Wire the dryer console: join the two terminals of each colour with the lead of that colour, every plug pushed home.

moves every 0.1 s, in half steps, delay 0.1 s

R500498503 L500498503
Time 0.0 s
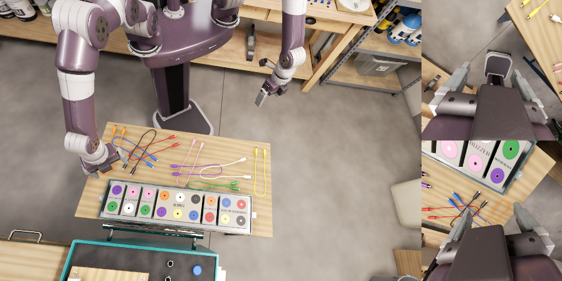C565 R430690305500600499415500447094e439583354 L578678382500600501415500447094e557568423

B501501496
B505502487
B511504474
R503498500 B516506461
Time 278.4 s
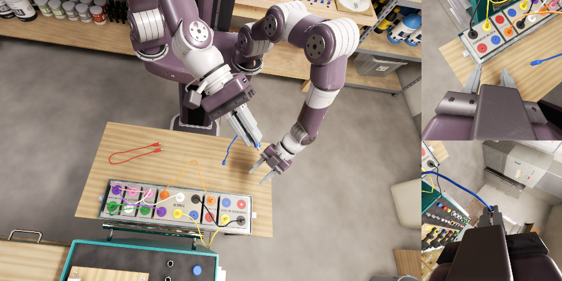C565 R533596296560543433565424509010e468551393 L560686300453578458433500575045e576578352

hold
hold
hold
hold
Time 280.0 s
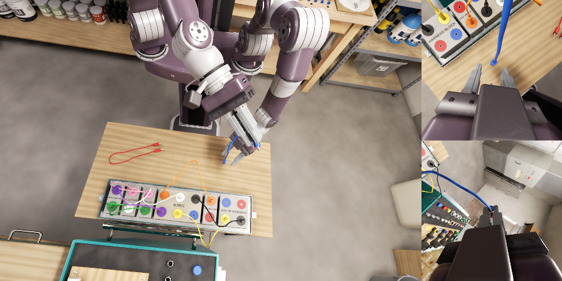C565 R533596296560543433565424509010e468551393 L536692319459584465440503580045e558575355

L470500482497502497500
L476500486
L492498497500500500460
L499498501499500501460
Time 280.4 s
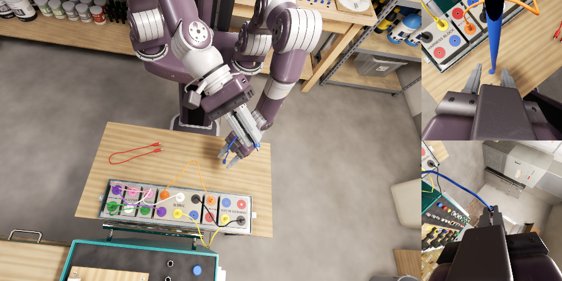C565 R533596295560543433565424509010e468551393 L532692316460585465440505580045e555576354

L500498503499500501461
hold
R497502503 L500494503
R487516501501500499500 L500470503500496500500
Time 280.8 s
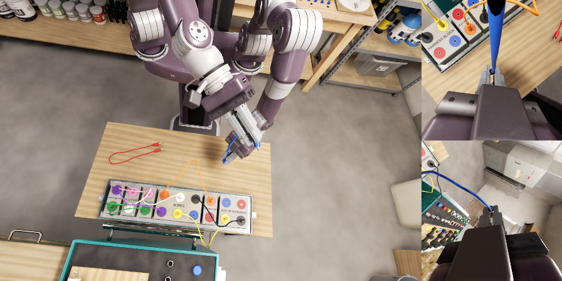C565 R533596296560543433565424509010e468551393 L532692317459584465440505580012e555576354

R476534503506502497500 L500440500499494501500
R466554507516506493500 L499406496496486507500
R457570507529512490500 L501386483491476514500
R453578505544518486500 L505398449487476512500
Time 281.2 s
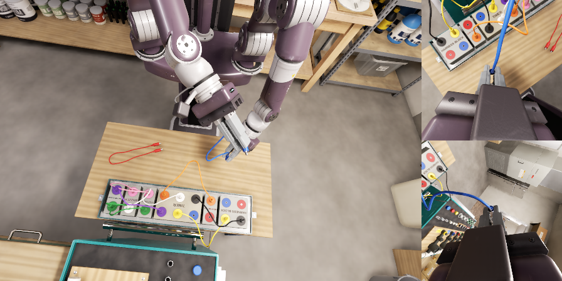C565 R528606296560547435562421501010e467553393 L533677315460582459433505574012e555566362

R452582504553522483500 L507422411483480508500
R452584501554526482500 L508462386483484502500
R455580501551526485500 L510500379487488501500
R456576503547528486500 L509546396494490503500
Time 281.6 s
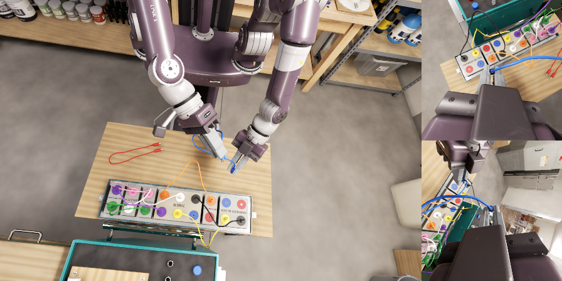C565 R518623296557561446548421461010e467554386 L534664296463575445424509564012e554561366

R456574503546530487500 L510582423504488504500
R459572497543532487500 L509606454510486507500
R462572492539534489500 L506616478512488508500
R468564486531532490500 L503606492508492503500
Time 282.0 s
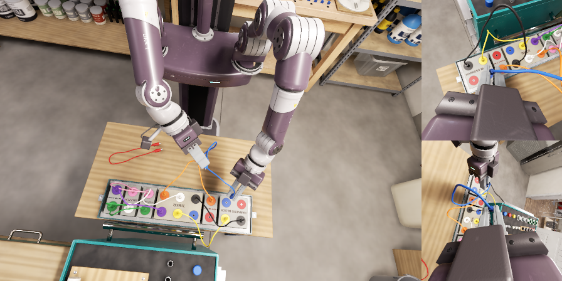C565 R509640295553572456527436428010e466557377 L536683281464576446418502558012e555576349

R477548484524526491500 L501584499
R486524491513516496500 L500546503500500500500
R494506500 L500514506
hold
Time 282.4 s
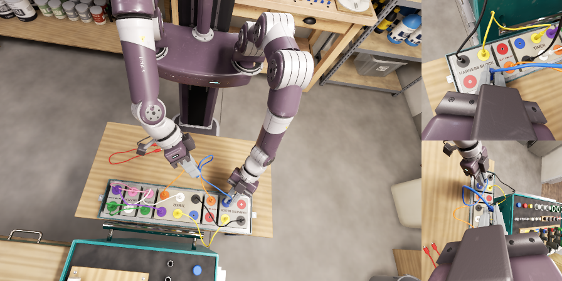C565 R504649292550576459512447416010e465562369 L536698279464577447417500556012e556590341

hold
hold
hold
L499500501
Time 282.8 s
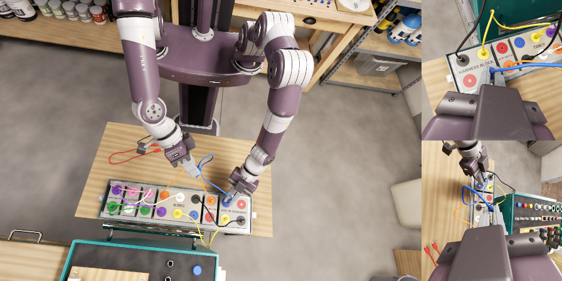C565 R504649292550576459512447416010e466562369 L536698280464577447417500556012e556590340

L499500501
R500498503
hold
hold
L498512504
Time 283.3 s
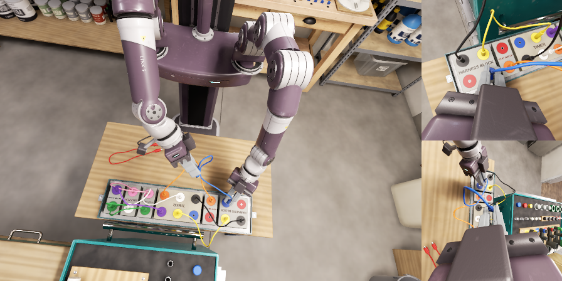C565 R505649292550576459512446416010e466562369 L536698280464577447417500556012e556590340

L497522506
L498520504
L500510503
L500506503
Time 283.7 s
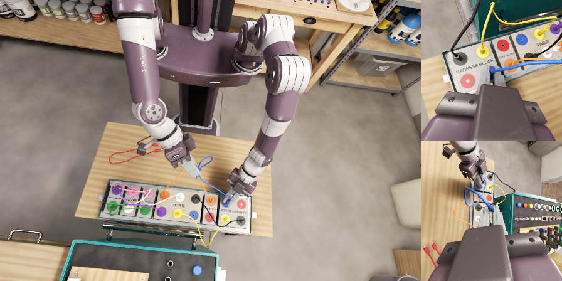C565 R505649292550576459512447416010e466562369 L536702280464577448417500556012e556593339

L500506503
L499506501
L499506501
hold
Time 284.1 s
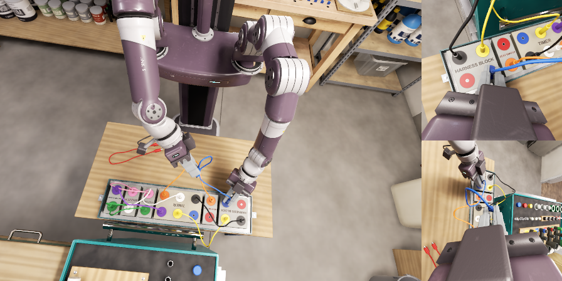C565 R505649292550576459512446416010e466562369 L536704280464577447417500556012e556595339

hold
hold
L499506501
L499510501
L499514501
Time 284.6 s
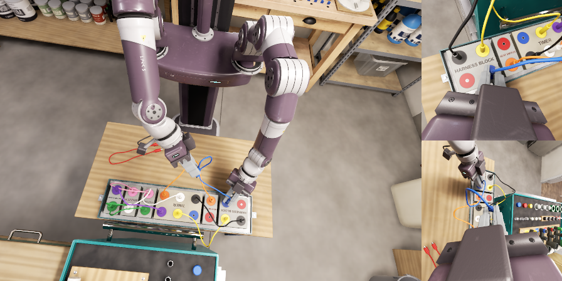C565 R505649292550576459512446416010e466562369 L536704280464577447417500556012e556595339

L499516501
L499520501
L499524499
L499526501
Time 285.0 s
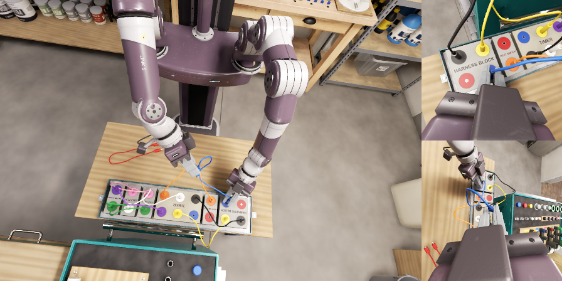C565 R504649292550576459512446416010e466562369 L536705280464576446417500556012e556597338

L499526501
L499532501
L499536501
L501502499503500500500
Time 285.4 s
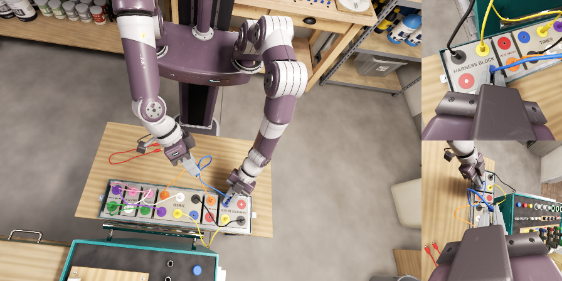C565 R504648293550576458512446417010e466562369 L536706280463575445417501556012e556598338

L500502500
L500502500503500497500
hold
hold
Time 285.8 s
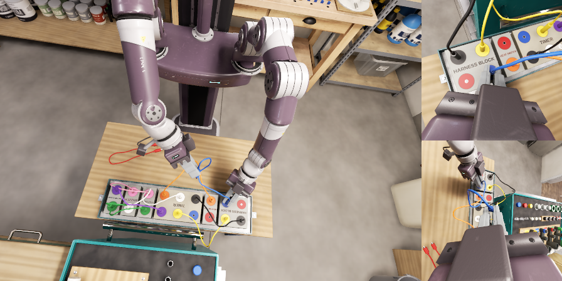C565 R504649292550576459512446416010e466562369 L536706280464577447418500557012e556597338

hold
L500500503501498499500
hold
hold
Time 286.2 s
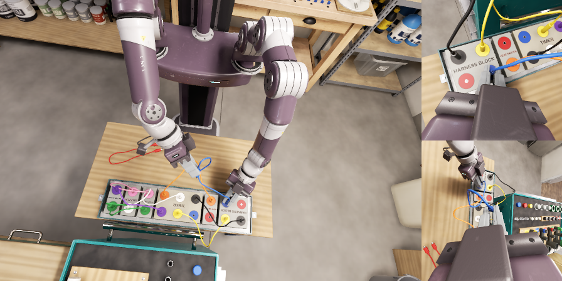C565 R504649292550576459512447416010e466562369 L536706280464577447417500556012e556597338

hold
L500500503501500499519
hold
hold
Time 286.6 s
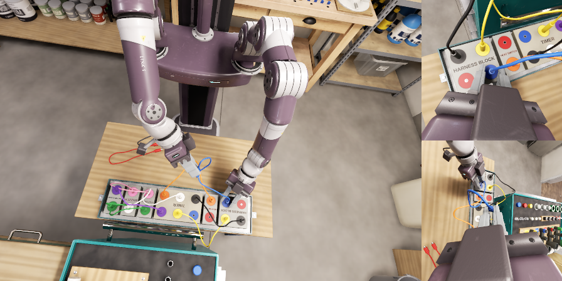C565 R505649292550576459512446416010e466562369 L536706280465577447417500556031e556597338

hold
L504482507
L513454520
R499506490501504499500 L523426533
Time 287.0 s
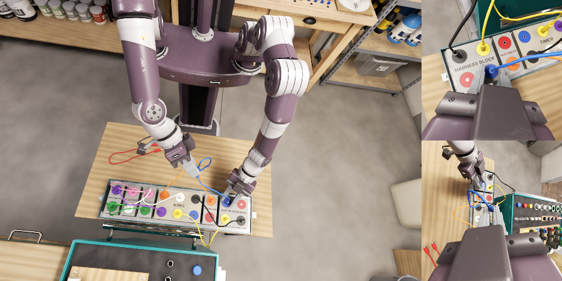C565 R505649292550576459512447416010e466562369 L537703281465577447417500556031e556595339

R500518467507512496500 L531406542
R499528449514522492500 L539396545499506501500
R498532439522536488500 L548398546496512501500
R499540441526546487500 L556404549496516501500
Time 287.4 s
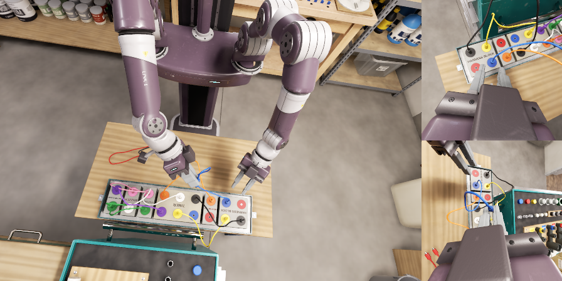C565 R504654284549577459500454411010e466566363 L544683290463576447418501558031e560578349

R501552445529554487500 L565412555499516501500
R500564456529560484500 L573422558504510502500
R498576466528566483500 L580432559511504500500
R498582477525570485500 L584440561516498496500
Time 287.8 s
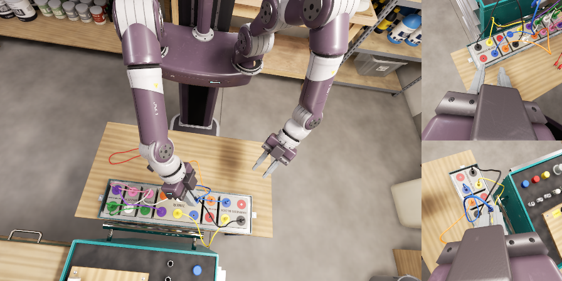C565 R505666272541581459459476412010e469577352 L559665300458576450424500565031e569563363

R499582484522572485500 L588448563519494491500
R499582493517568486500 L591452565520496487500
R499582499513562488500 L597454569519498482500
R500580500509544489500 L591458563516498482500
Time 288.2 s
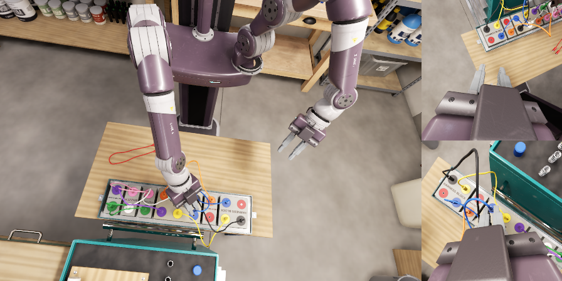C565 R505685269528584454419495441010e474588346 L579654313465584459422498562031e572555376

R499576501503522494500 L576466549512500486500
R499556501 L550476533
R499524501500502500500 L523488516503500497500
R498504504
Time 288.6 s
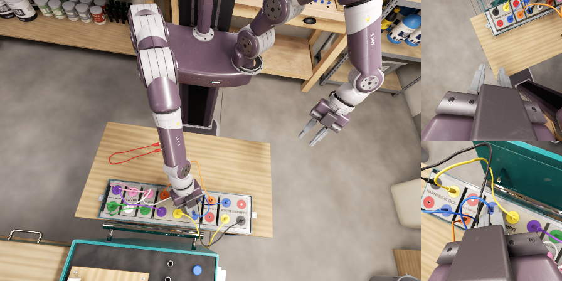C565 R505699269524585453411500454010e478599342 L593647322471589464422500562031e573552383

hold
hold
hold
hold
R496498504 L497496503
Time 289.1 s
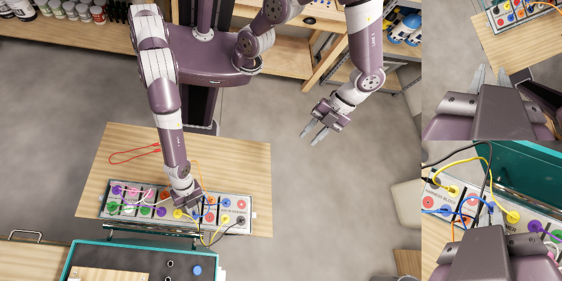C565 R505699269524585453411500454010e478600342 L593647322472589465422500562031e574552384

hold
hold
R498498504
hold
hold
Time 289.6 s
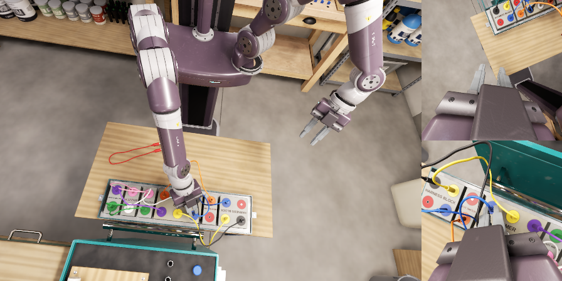C565 R505699269524585453411500454010e478599342 L593647322472589465422500562031e574552384

R500502500
R503508497
R503510497 L497498503
R500508500
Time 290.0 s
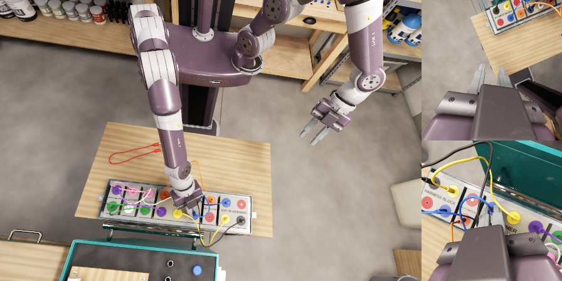C565 R505700268524585453411500454010e478601342 L593647322472589465422500562031e574552384

R499506501
R497508503
R497508503
R498506504
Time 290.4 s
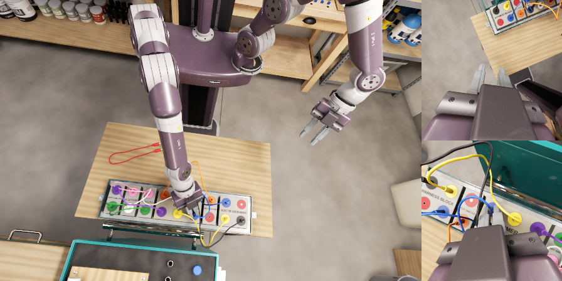C565 R505702268524585453411500454010e478602341 L593647322472589465422500562031e573552384

hold
hold
hold
R498508504
R498514504
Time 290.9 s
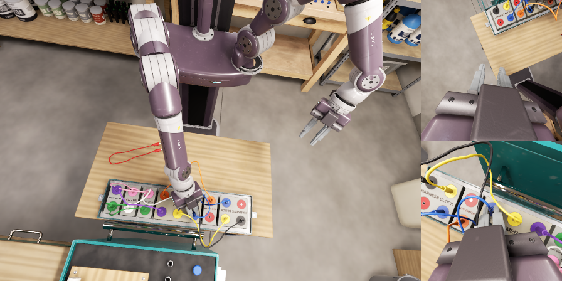C565 R505702268524585453411500454010e478603341 L593647322472589465422500562031e574552384

R497516506
R497520506
R497524506
R497528506
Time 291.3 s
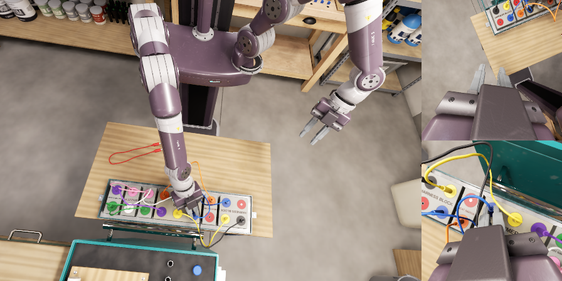C565 R505703268524584452411500454010e478604341 L593647323472589465422500562031e574552384

R497532506
R496536507
R496542507
R495546510
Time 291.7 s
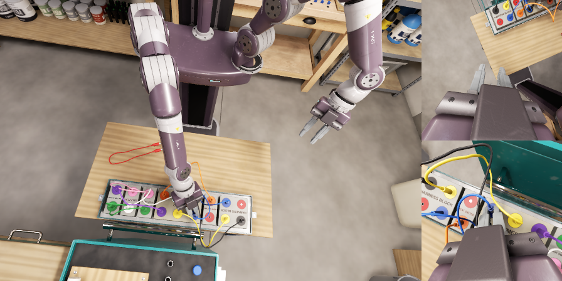C565 R506703268525583451411499454011e478605341 L593647323472589465422500562031e574552383

R497502497501500501500
hold
R499500499
hold
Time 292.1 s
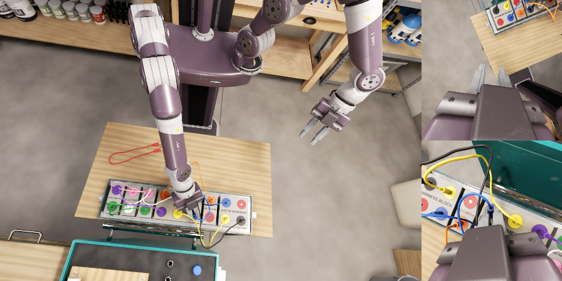C565 R506703267525584451411500454011e478605341 L593648322472589465422499562031e574552384

hold
hold
hold
R499498499
